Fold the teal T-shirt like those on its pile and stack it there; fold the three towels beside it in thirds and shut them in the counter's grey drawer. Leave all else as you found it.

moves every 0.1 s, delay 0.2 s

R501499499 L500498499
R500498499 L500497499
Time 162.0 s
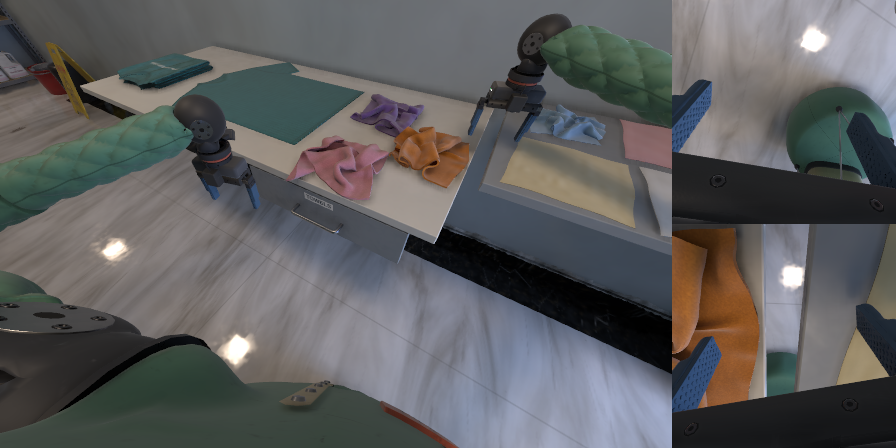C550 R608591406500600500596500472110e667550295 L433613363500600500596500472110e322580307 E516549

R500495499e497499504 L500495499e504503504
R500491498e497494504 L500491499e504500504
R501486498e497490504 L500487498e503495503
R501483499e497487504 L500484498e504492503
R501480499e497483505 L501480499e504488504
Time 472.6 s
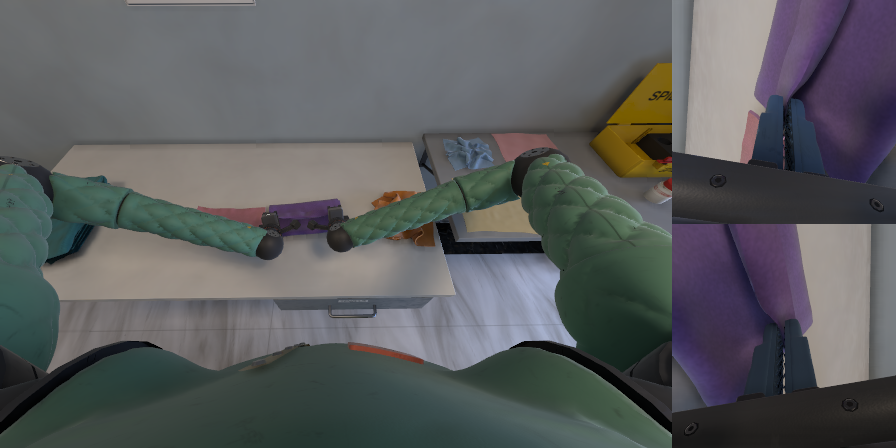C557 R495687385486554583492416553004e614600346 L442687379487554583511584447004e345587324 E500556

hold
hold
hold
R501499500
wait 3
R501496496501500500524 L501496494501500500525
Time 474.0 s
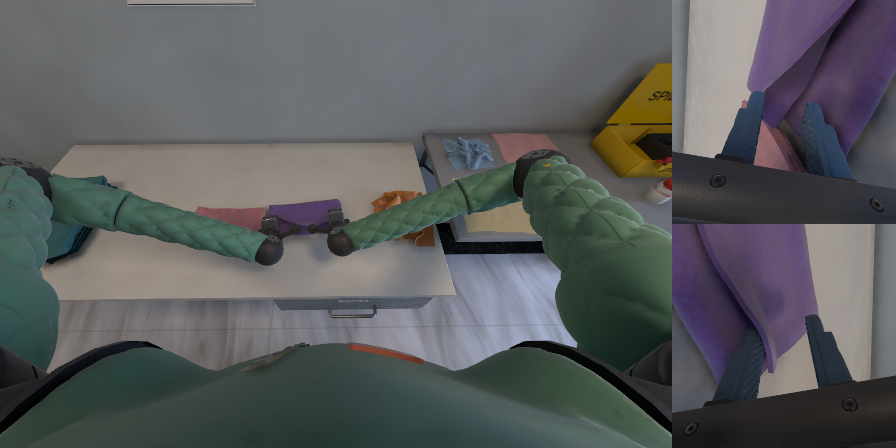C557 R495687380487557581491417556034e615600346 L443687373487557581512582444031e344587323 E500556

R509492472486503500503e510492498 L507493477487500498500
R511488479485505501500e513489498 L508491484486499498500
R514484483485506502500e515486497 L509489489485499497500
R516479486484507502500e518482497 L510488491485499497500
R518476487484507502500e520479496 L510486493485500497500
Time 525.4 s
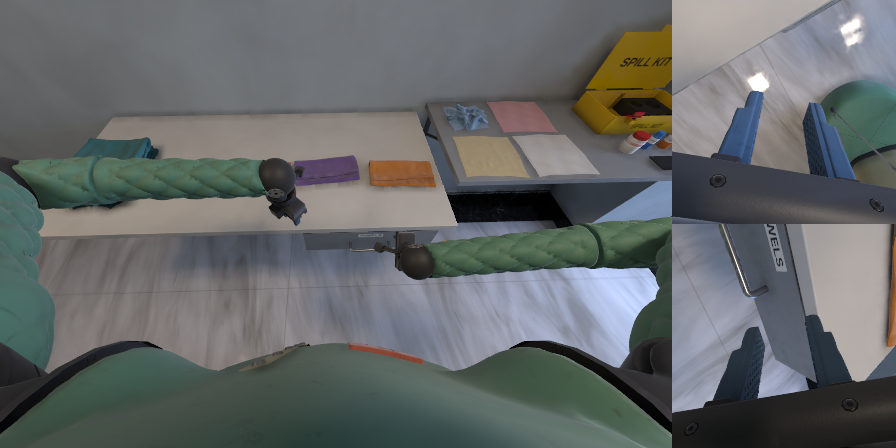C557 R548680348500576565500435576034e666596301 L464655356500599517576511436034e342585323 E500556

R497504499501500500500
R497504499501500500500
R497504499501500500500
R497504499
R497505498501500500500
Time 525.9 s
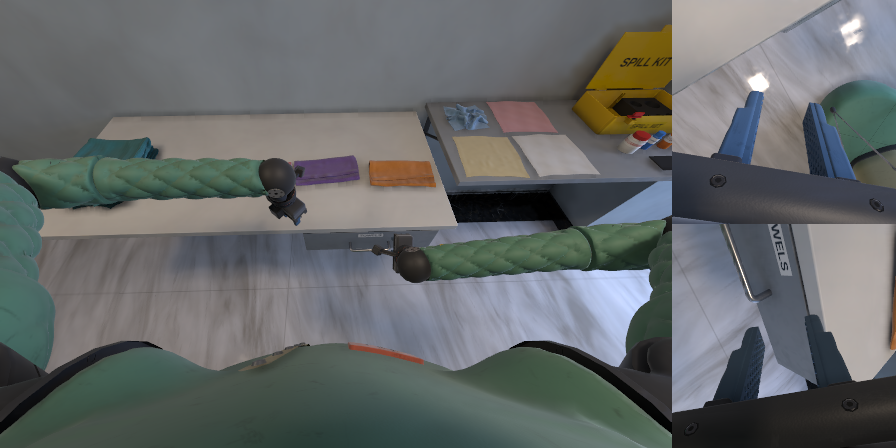C557 R547683348500575567500433575034e665599302 L464655356500599517576511436034e342585323 E500556

R497504498
R497504499501499500500
R497504500
R498504499501500500500
R497504499
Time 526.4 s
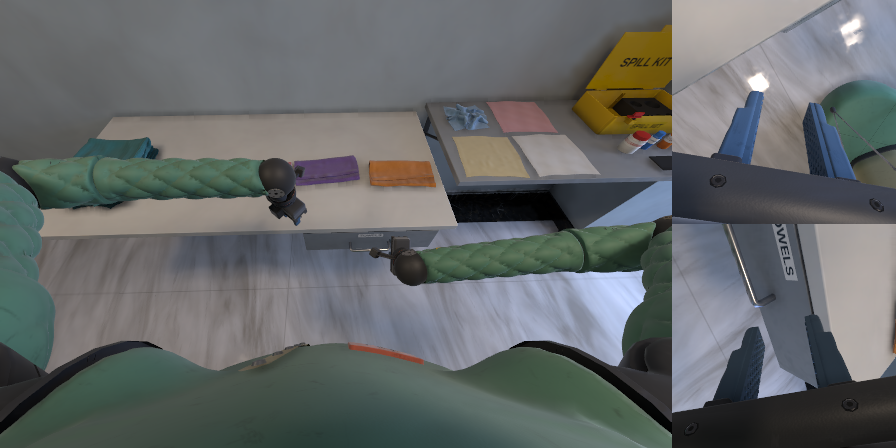C557 R546686348499574568500432574034e663601302 L464655356500599517576511436034e342585323 E500556

R497504499501500500500
R497504499e494502506
R497504498501500500500
R497504499502500500500
R498505499
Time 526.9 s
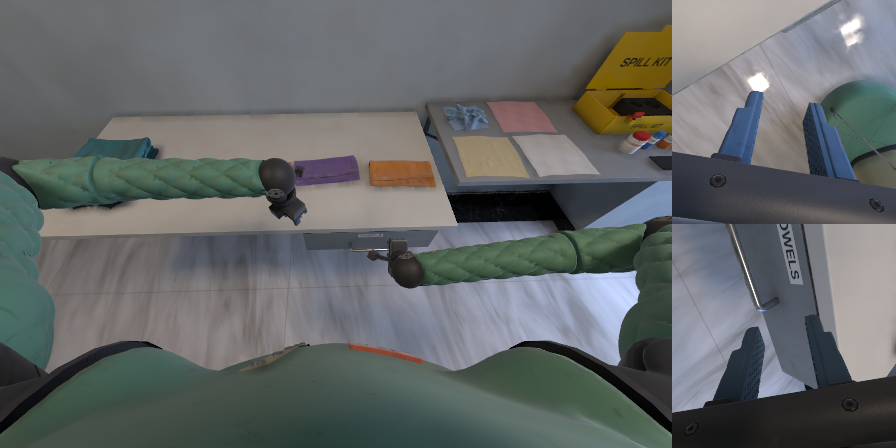C557 R545689348499573569500431573034e662603303 L464655356500599517576511436034e342585323 E500556

R498504499
R497504499501500500500
R497504499
R497504499
R497504500
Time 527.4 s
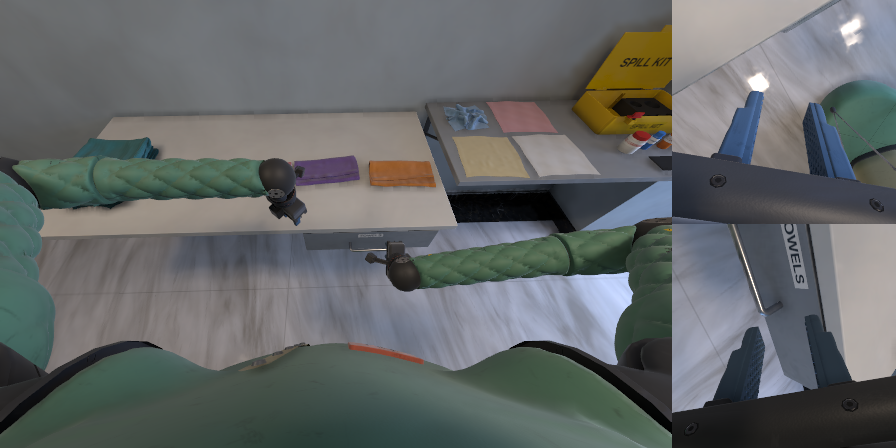C557 R543692348500571570500430571034e660606303 L464656356500599517576511436034e342585323 E500556

R497504500
R498504500
R498504500
R498504500
R497504500
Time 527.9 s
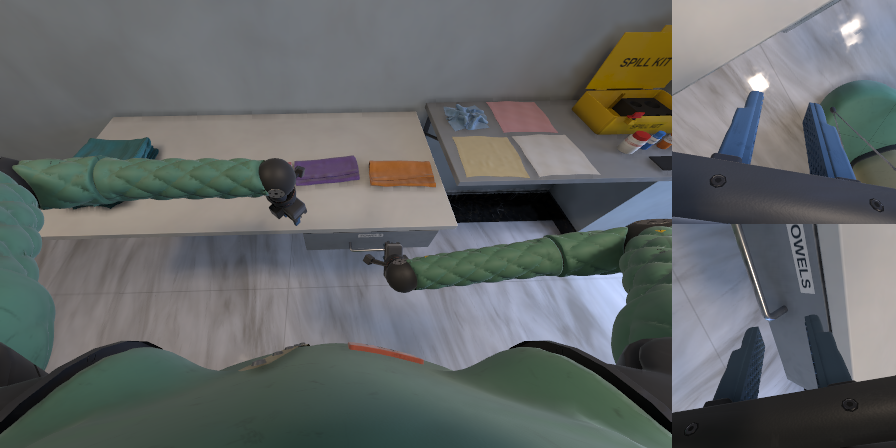C557 R542694348499571570500430571034e659608304 L464656356500599517576511436034e342585323 E500556

R497504500
R497504500
R498504500
R498504501
R497505501
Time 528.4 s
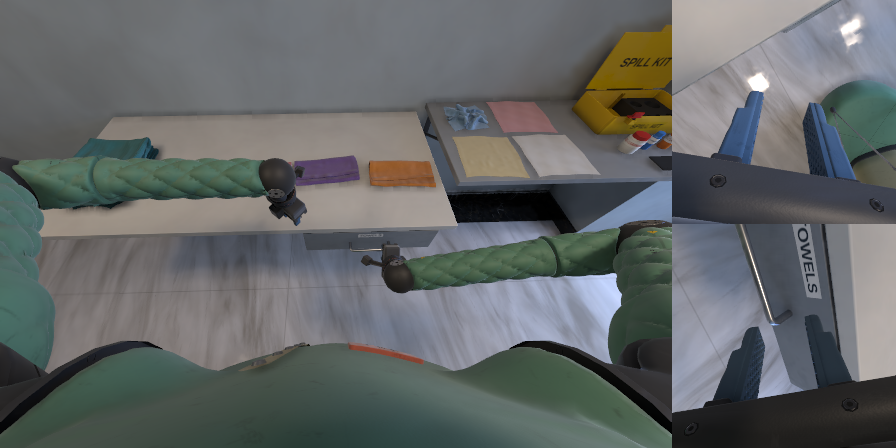C557 R541697349499571570500430571034e657610305 L464656356500599517576511436034e342585323 E500556

R497505500501500500500
R498504500e494502506
R498504500
R497504501
R498504500
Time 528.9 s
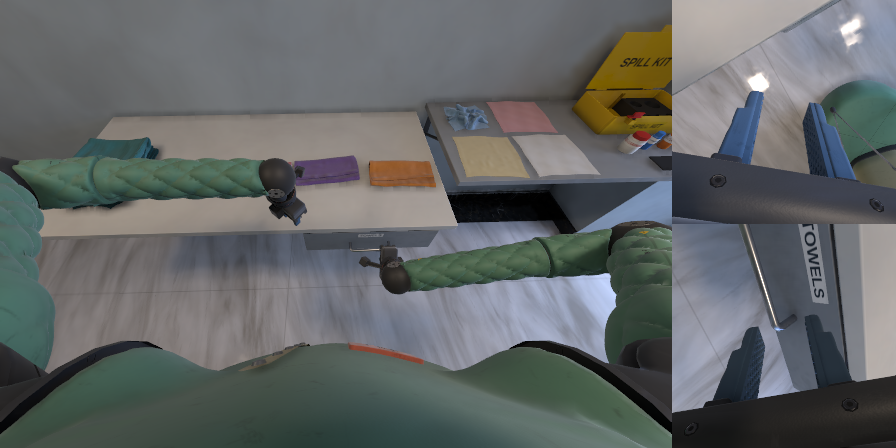C557 R540700350499571571500429571034e655611305 L464655356500599517576511436034e342585323 E500556

R498504501
R498504501
R497504502
R498504502
R498504501
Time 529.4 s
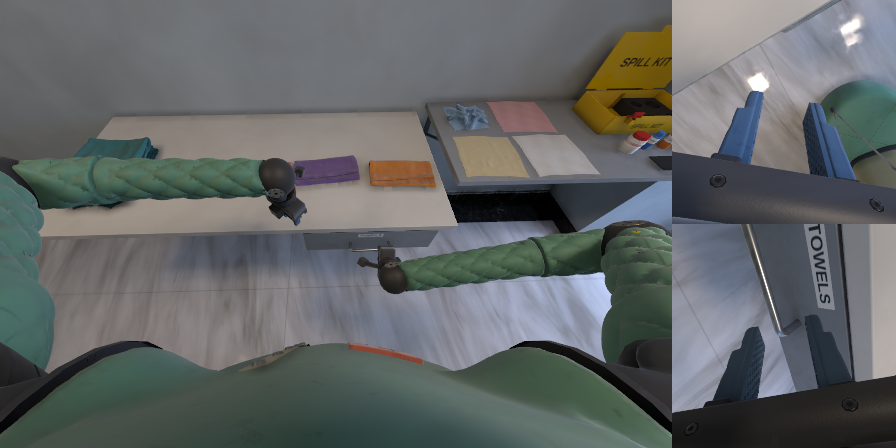C557 R539703350500571571500429571034e654613306 L464655356500599517576511436034e342585323 E500556

R498504501
R498504501
R498504502
R498504502
R497503501
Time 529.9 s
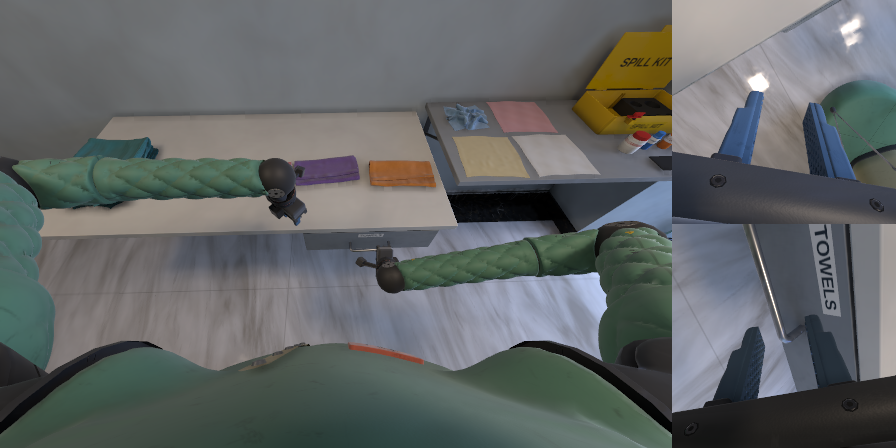C557 R538705352500571571500429571034e652614307 L464655356500599517576511436034e342585323 E500556

R497504501
R498504502
R498504502
R498503502
R498503502
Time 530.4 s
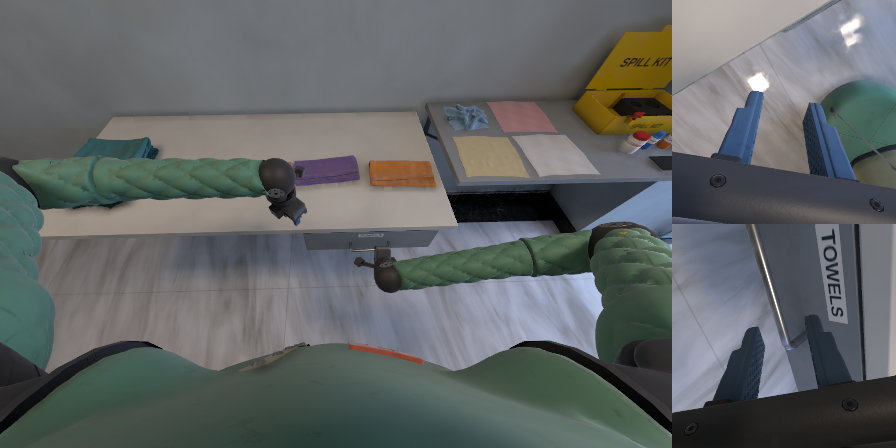C557 R537708353499571571500429571034e651616308 L464655356500599517576511436034e342585323 E500556

R498503502
R498504502
R499504502e494500506
R499504503
R499503503
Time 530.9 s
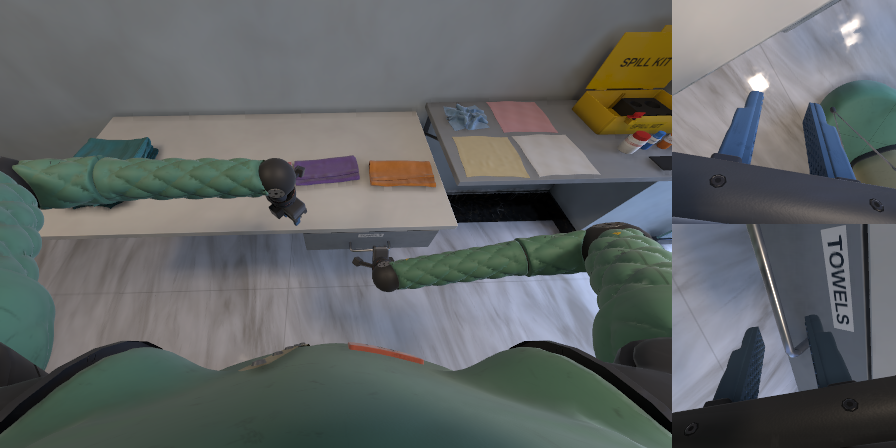C557 R535711354499571571500429571034e649617308 L464655356500599517576511436034e342585323 E500556

R498504502
R498503502
R498504502
R499504502
R499504502
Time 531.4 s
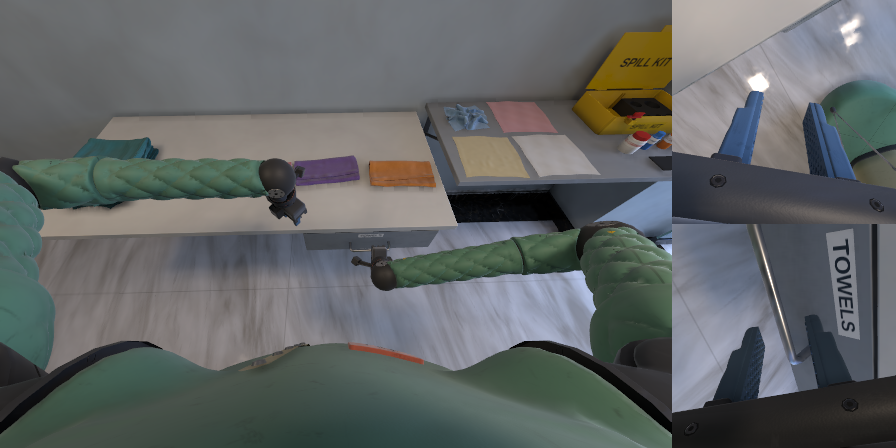C557 R535713356499571571500429571034e647618310 L464656356500599517576511436034e342585323 E500556

R499503503
R499503503
R499503503
R499504502
R499504502
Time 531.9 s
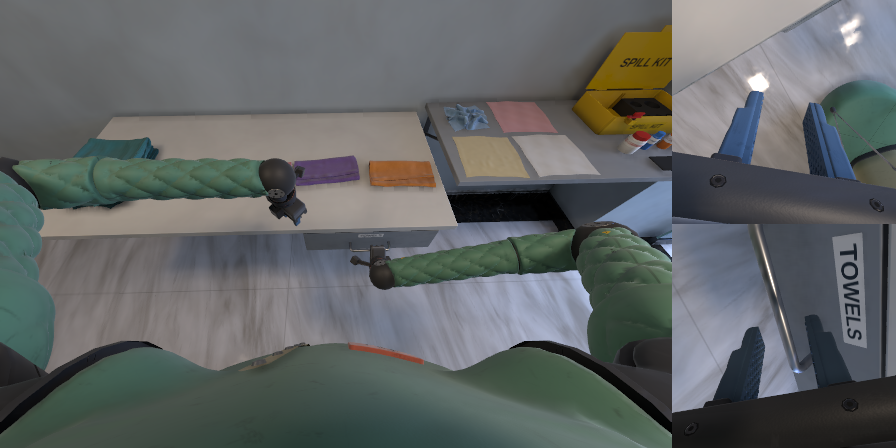C557 R534716358499571571500429571034e646619310 L464656356500599517576511436034e342585323 E500556

R500503503
R500503503
R500503503
R500504503
R500503503
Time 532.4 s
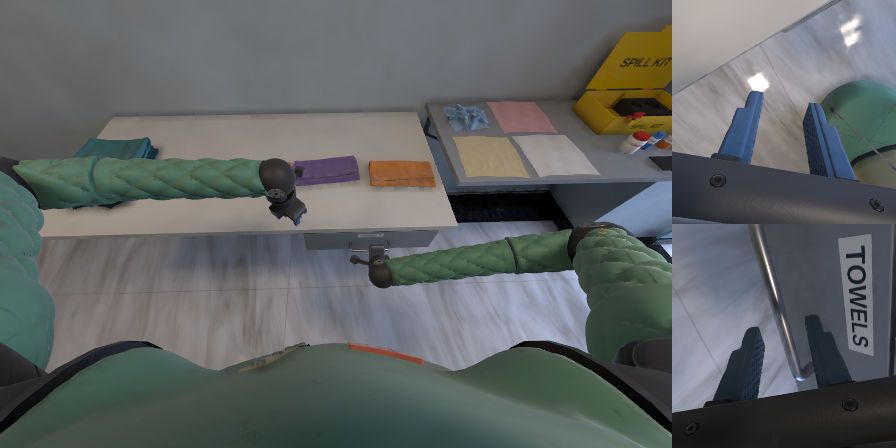C557 R534718360500571571500429571034e645620311 L464656356500599517576511436034e342585323 E500556

R500503502
R500503503
R500504503
R500503504
R500503504e495499506
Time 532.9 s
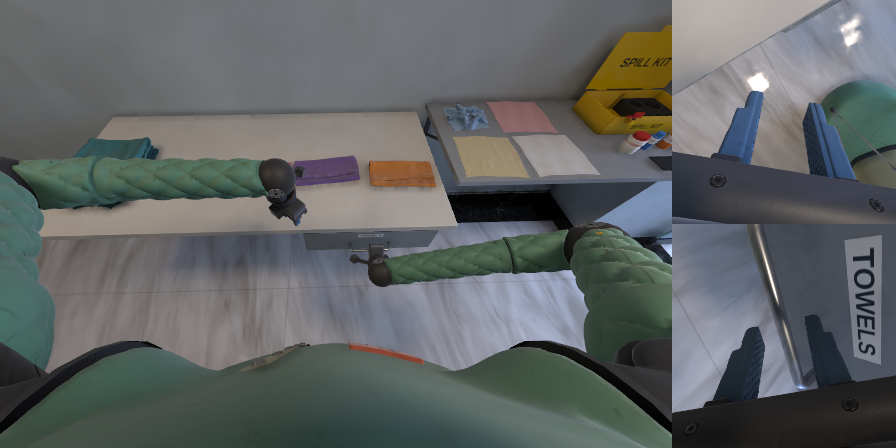C557 R534720362499571571500429571034e644621311 L464656356500599517576511436034e342585323 E500556

R500502504
R500502503
R500501503
hold
hold
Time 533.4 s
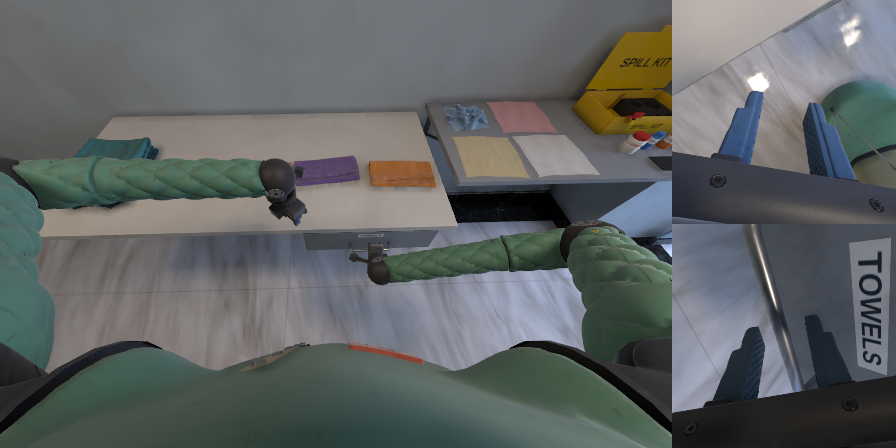C557 R534723364499571571500429571034e643621312 L464656356500599517576511436034e342585322 E500556

hold
R501502502500500500497
R501505504
R501507506
R500507506500500500495
R500504504
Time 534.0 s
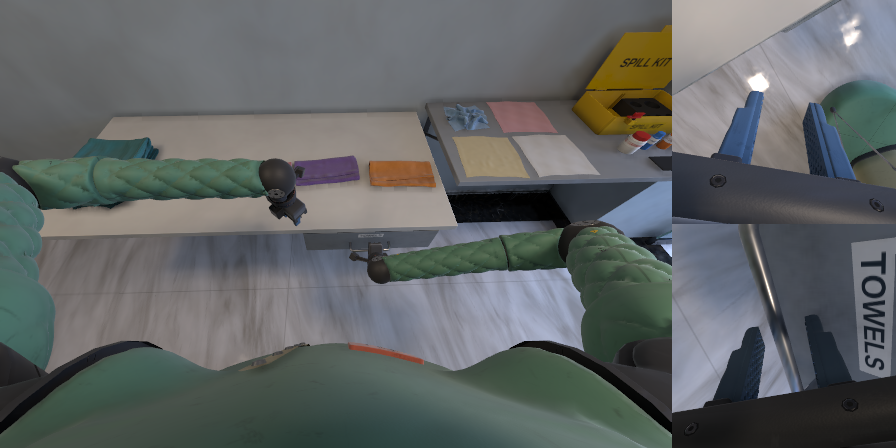C557 R534724365500571571500429571031e642622312 L464656356500599517576511436034e342585323 E500556

hold
hold
R500499499500500500486
hold
R500498500500500500487
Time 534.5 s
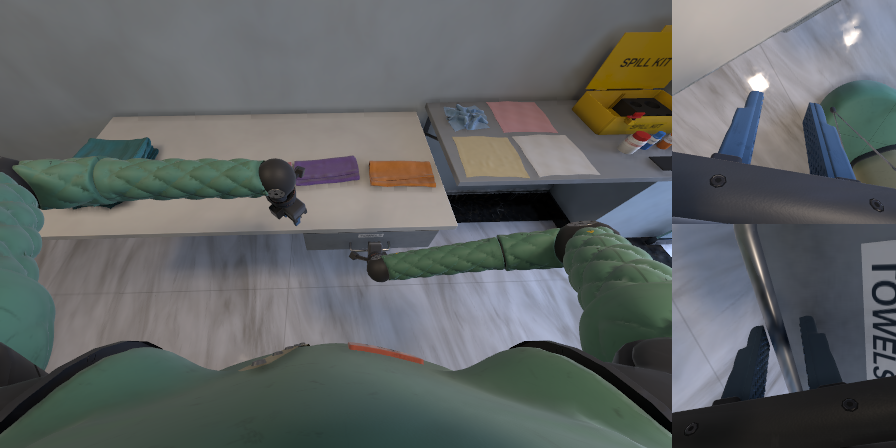C557 R534726367500571571500429571026e641622313 L464656356500599517576511436034e342585322 E500556

hold
hold
hold
hold
hold
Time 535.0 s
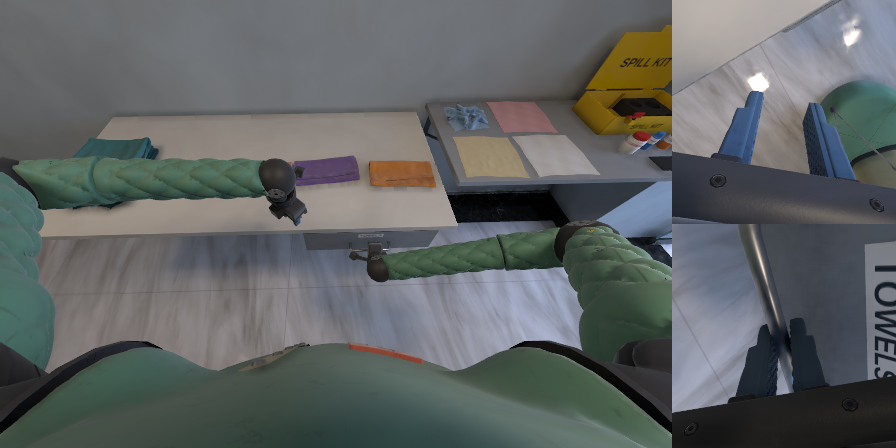C557 R534726367500571570498430571012e641622313 L464656356500599517576511436034e342585322 E500556

R500498499
R500498498501501502500
R500498496
R500498493
R500498491
R500498491
R500498491
R500498491
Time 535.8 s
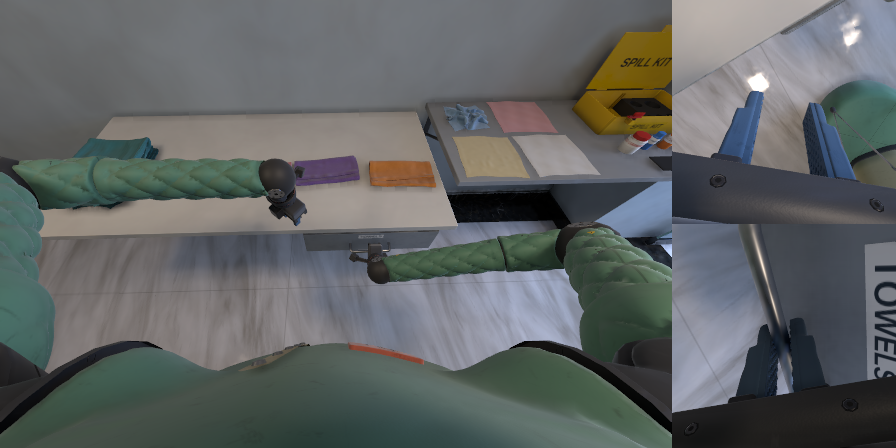C557 R534726365499570571498429570011e641623312 L464656356500599517576511436034e342585322 E500556

R500498491
R500498492
R500498492
R500498492
R500498492
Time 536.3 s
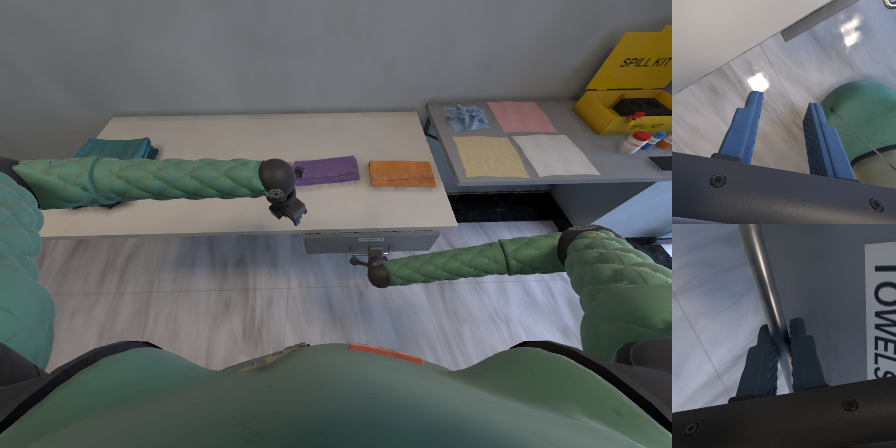C557 R534726362499570571498429570011e642623310 L464656356500599517576511436034e342585322 E500556

R500498492
R499498492
R499498492
R499498491
R499498491
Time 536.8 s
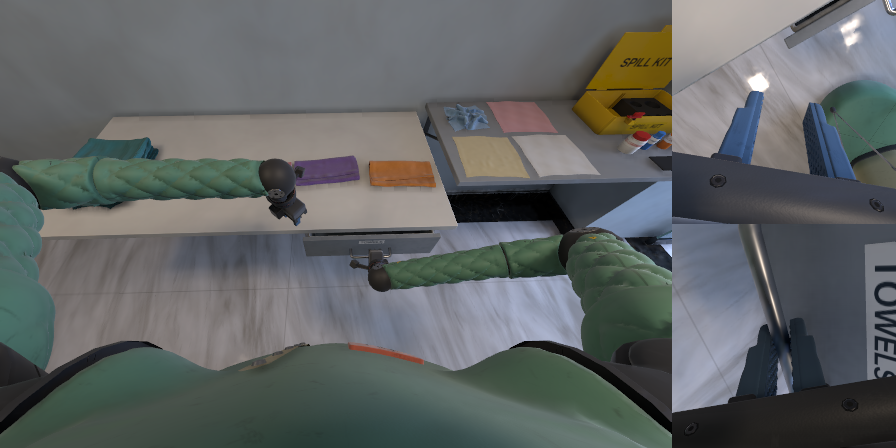C557 R534726359499570571498429570011e643624309 L464656356500599517576511436034e342585322 E500556

R499498491
R499498492
R499498491
R499498491
R499498491
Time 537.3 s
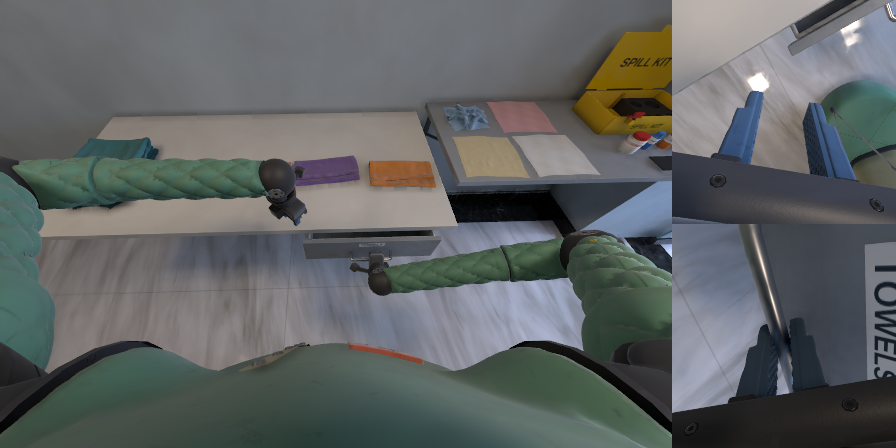C557 R534726356499570571498429570011e643625308 L464656356500599517576511436034e342585322 E500556

R499498492
R499498492
R499498492
R498498492
R498498492
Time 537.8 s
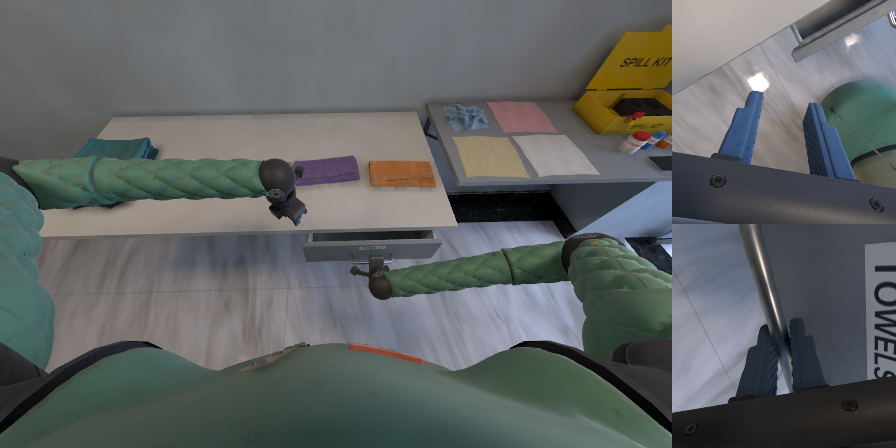C557 R534726353499570571498429570011e644626306 L464656356500599517576511436034e342585322 E500556

R498498491
R498498491
R498498491
R498498491
R498498491
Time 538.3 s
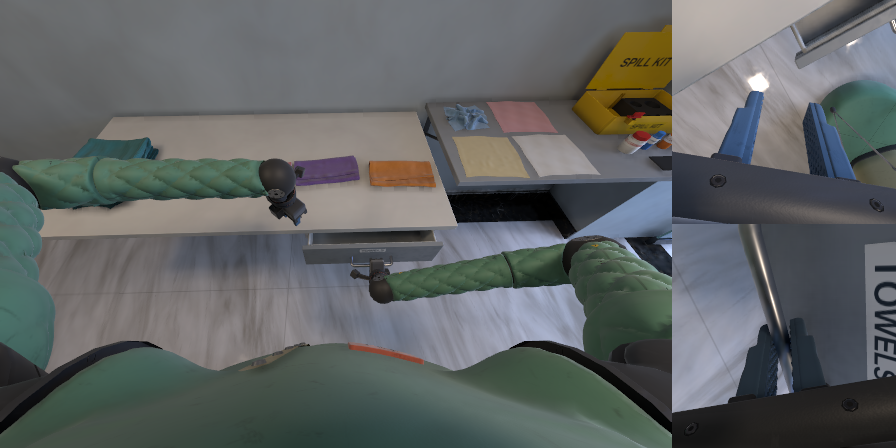C557 R534726350499570571498429570011e644626305 L464656356500599517576511436034e342585322 E500556

R498498492
R498498492
R498498491
R498498491
R498498491
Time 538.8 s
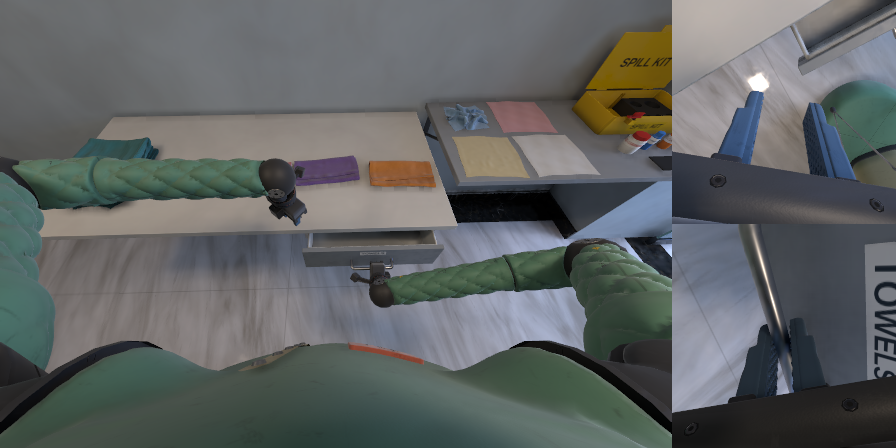C557 R534726347499570571498429570011e645627304 L464656356500599517576511436034e342585322 E500556

R498498492
R498499491
R497499491
R497499490
R497499491
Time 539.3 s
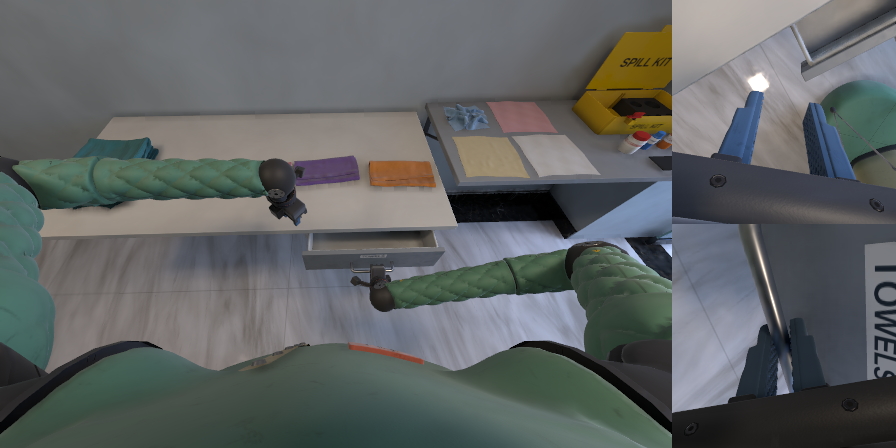C557 R534726344499570571498429570011e645628302 L464656356500599517576511436034e342585322 E500556

R498499491
R498499492
R497499492
R497499491
R498499490500500502500
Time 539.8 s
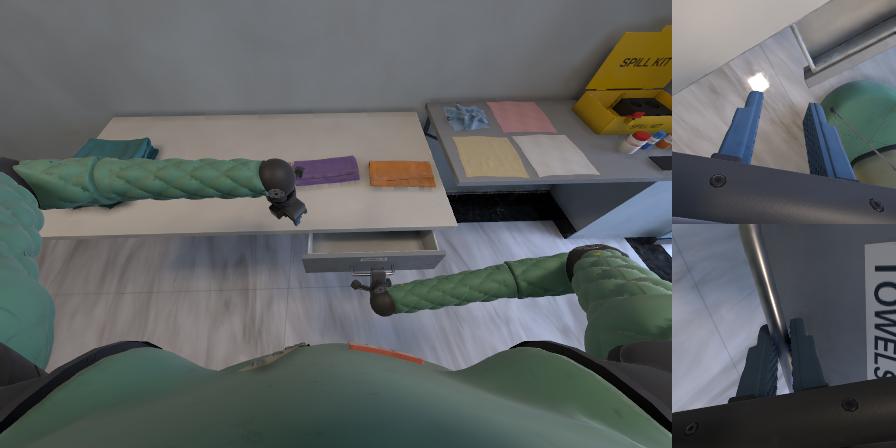C557 R534726341500570571498429570011e646629301 L464656356500599517576511436034e342585323 E500556

R498499491
R498499491
R497499491
R497499491
R498499491499500502500
